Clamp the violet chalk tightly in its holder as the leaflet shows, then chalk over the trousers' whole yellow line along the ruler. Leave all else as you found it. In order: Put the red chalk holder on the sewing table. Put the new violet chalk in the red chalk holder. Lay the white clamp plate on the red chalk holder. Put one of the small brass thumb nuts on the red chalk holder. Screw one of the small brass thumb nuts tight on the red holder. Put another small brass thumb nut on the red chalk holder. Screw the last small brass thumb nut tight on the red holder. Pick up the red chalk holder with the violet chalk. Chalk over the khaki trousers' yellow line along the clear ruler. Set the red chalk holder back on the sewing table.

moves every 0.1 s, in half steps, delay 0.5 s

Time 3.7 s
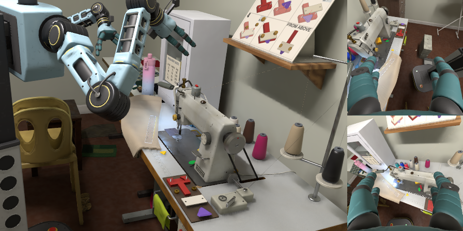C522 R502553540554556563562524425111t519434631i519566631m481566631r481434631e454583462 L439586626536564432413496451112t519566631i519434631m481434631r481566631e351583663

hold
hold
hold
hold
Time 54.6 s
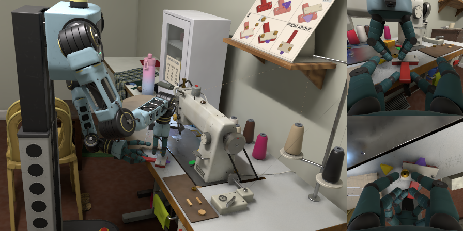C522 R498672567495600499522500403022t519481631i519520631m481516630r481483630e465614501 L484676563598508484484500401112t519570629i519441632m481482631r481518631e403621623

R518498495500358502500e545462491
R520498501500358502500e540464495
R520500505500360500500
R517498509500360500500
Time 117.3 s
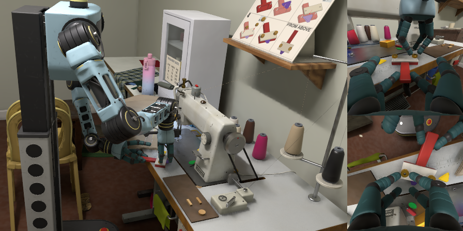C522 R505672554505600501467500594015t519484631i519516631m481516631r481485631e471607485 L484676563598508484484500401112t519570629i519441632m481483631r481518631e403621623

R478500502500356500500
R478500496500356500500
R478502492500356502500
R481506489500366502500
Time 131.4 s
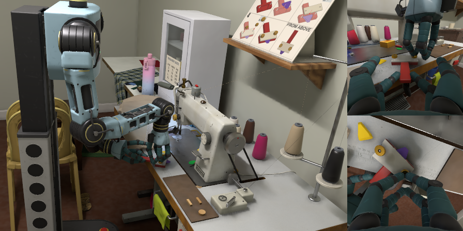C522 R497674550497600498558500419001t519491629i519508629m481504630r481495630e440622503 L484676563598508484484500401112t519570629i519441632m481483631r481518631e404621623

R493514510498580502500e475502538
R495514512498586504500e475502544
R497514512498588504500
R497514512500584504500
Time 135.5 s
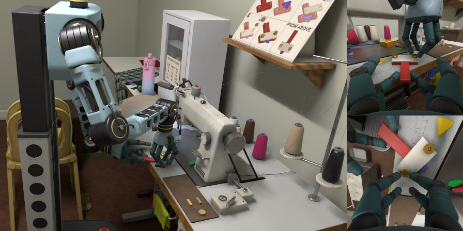C522 R503673548502600495583501556015t518484632i519516631m481515631r481485631e459614488 L484676563598508484484500401112t519570629i519441632m481483631r481518631e403621623

hold
R498500502
hold
hold
Rt500506499i500495500m500496500r500505500
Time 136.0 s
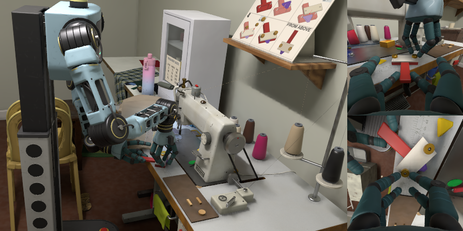C522 R503673548503600496583500556015t518484632i519516631m481515631r481485631e459614488 L484676563598508484484500401112t519570629i519441632m481483631r481518631e403621623

hold
Rt500506500i500495500m500496500
Rt500499500i500501500m500496500r500505500
Ri500501500m500496500r500505500
Rm500496500
Rm500496500r500505500
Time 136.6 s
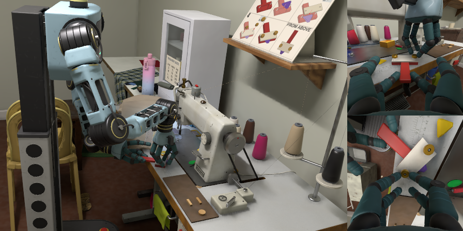C522 R503673549503600496583500556010t518487631i519514631m481513631r481487631e459614488 L484676563598508484484500401112t519570629i519441632m481483631r481518631e403621623

R498500500m500496500
Rt500505498i500492497m500494497r500506497
Rt500506498i500490496m500493496r500507496
R498504500m500493496r500508496
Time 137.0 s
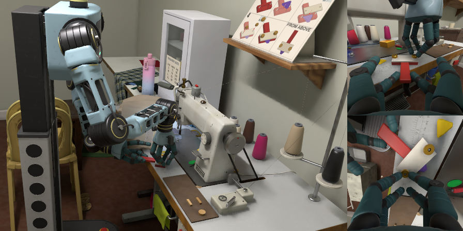C522 R503673549503600496583500556011t518486631i519514631m481509631r481492631e459614488 L484676563598508484484500401112t519570629i519441632m481483631r481518631e403621623

R498512500t500504498i500493497m500492496r500508496
R496516500498516500500t500504499i500493498m500491496r500509496
R492516497498544500500i500492497m500490495r500510495
R488514495498568500500t501505498i500491497m500489495r500512494
R486514495498582500500t501506498i500490496m500487494r500513494
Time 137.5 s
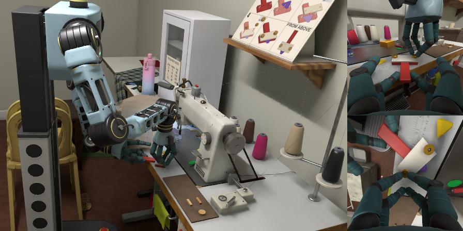C522 R503673549503600496583500556003t518490630i519509629m481507630r481495631e459614488 L484676563598508484484500401112t519570629i519441632m481483631r481518631e403621623

R486514495498572500500t501507498i500489496m500486494r500514493
Rt501508497i500488495m500485493r500515492
R494514498498520500500i500486494m500484492r500516491
Rt501509496i500485493m500483491r500517490
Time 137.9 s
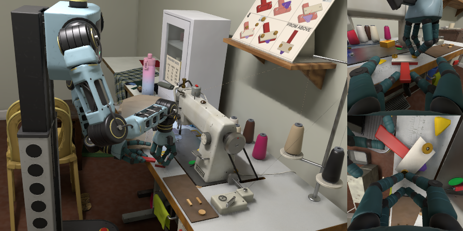C522 R503673549502600496590500543001t517491629i519508629m481507630r481495630e457615489 L484676563598508484484500401112t519570629i519441632m481483631r481518631e404621623

Rt501510496i500484493m500482490r500518490
Rt501511496i500483492m500481490r500519489
R496514498496506502500t502512495i500482491m500480488r500520488
R492514497496530502500i500481490m500479487r500521487
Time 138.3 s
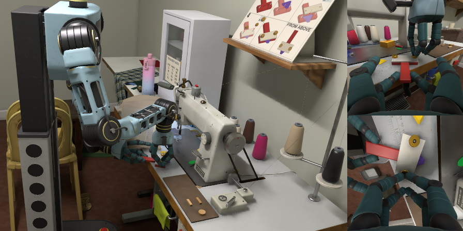C522 R501673548500600496599500510001t517491629i519508629m481506630r481495630e453617491 L484676563598508484484500401112t519570629i519441632m481483631r481518631e404621623

R488514499496558502500t502513494i500479489m500478487r500522486
R486514501498578500500t501514493i500478488m500477486r500524485
R484514501498586500500i500477487m500476485r500525484
R484514503498588502500t502515492i500476486m500475484r500525483
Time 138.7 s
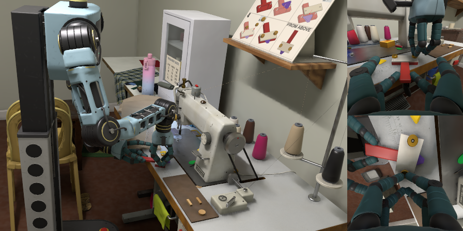C522 R501673548501600496600500507001t517491629i519508629m481506630r481495630e453617491 L484676563598508484484500401112t519570629i519441632m481483631r481518631e404621623

R486514505498584502500t502516492m500474483r500526482
R490514503496562502500t502517492i500474485m500473482r500527481
Rt502517491i500473484m500472481r500528480
hold
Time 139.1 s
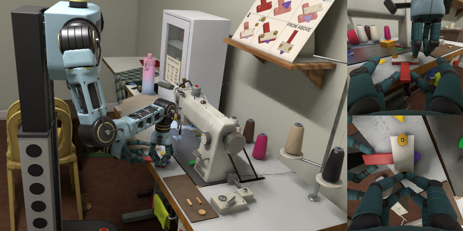C522 R499673548499600496595500469001t516491629i519508629m481506630r481496630e448620495 L484676563598508484484500401112t519570629i519441632m481483631r481518631e404621623

R496514498t502518490i500472482m500470479r500530478
Rt502519490i500471481m500469478
Rt502520489i500470480m500468477r500532476
R496512498t501518491i500472483m500472480r500528480 Lt500484502i500510499m500499500r500501500
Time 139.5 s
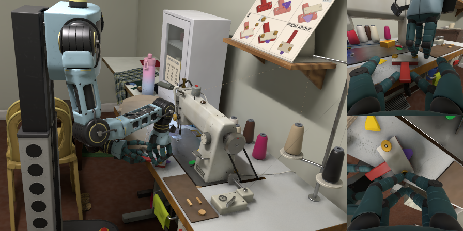C522 R498673549498600497578500437001t516491629i519508629m481506630r481496630e444621499 L484676563598508484484500401112t519570629i519441632m481482631r481518631e404621623

R496508498t501508496i500485493m500486491r500514491
R496504498t501497501i500502500m500504499r500495499 Lt500485501i500510499
R496500498t501493502i500508502m500510501r500488501 Lt500488500i500510499
R498496498t501492503i500509503 Lt500488500i500512500m500501500
R498494500t502491503i500510503 Lt500488500i500512500
R498482502t502494502i500504501m500504501 Lt500488500i500512500
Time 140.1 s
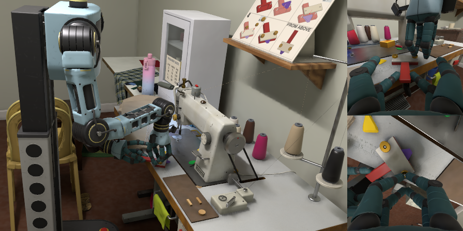C522 R498673549498600497576499435001t516491629i519508629m481505630r481496630e443621499 L484676563598508484484500401101t519563631i519445632m481481631r481518631e404621623

R498468502t501499500i500501500 Lt500488500i500512500
R499456488506494498500t500501499 Lt500488500i500512500
R500450466519482493500e486492443 Lt500488500i500505500
R501454438531466486500t500501500 Lt500495500i500505500
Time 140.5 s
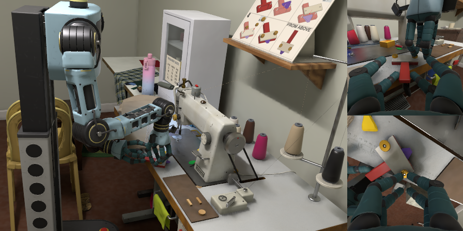C522 R498673549497600496576500435009t517487630i519513630m481512630r481487630e443621500 L484676563598508484484500401076t519548631i519456631m481480631r481519631e403621623

R500462414544452479500 Lt500498500i500501500
R499468404548448475500 Lt500498500i500503500m500494500r500507500
R499472408546450475500 Lm500493500r500508500
R501476426538458479500 Lm500494500r500506500
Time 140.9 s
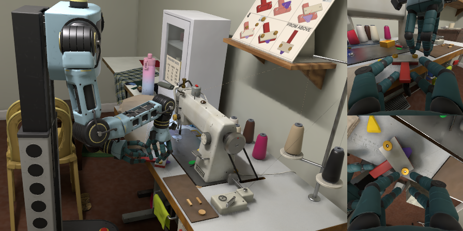C522 R498668548498600498577501436017t519483631i519517631m481516631r481484631e442621496 L484676563598508484484500401044t519532631i519471631m481480631r481519631e403621623

R502482446529468482500 Lm500498500r500502500
R502490466519480489500
R501494482508490495500
R500498494
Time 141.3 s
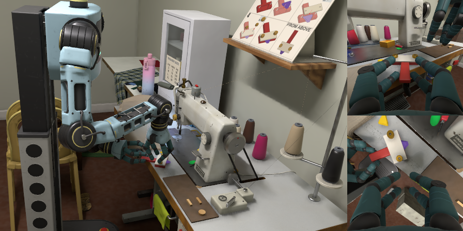C522 R498661534506597523591504459017t519484631i519517631m481516631r481484631e432614474 L484676563598508484484500401037t519527631i519473631m481478631r481522631e403621623

hold
hold
hold
hold
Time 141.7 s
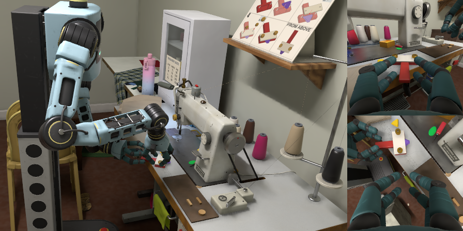C522 R499658525509591540597501477017t519484631i519517631m481516631r481484631e427608466 L484676563598508484484500401035t519526631i519475631m481474631r481526631e403621623

Le512502507
Le529504516
Le546506525
Le556506526
Le560504524
L494498504e557500520
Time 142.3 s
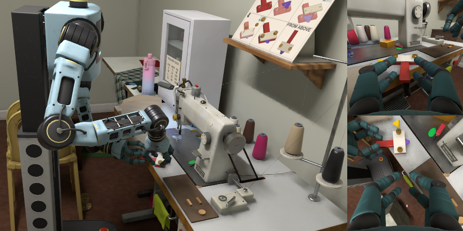C522 R499658525509591541597500477017t519484631i519517631m481516631r481484631e427608465 L484676563598508484484500401035t519526631i519475631m481474631r481526631e403621623

L477492506496498502500e529498518
L459484507488490503500e495498512
L447474508461472509500
L448462504435452513500
